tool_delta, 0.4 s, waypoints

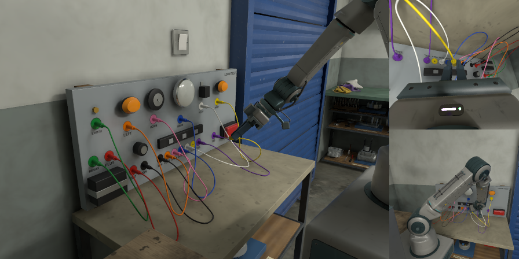R 138 296 919, -71 71 5, -8 0 -100, 10. Base. Camera 453, 0 29 96, 100 0 0

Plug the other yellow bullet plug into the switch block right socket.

R449440573543499542490 B500500500
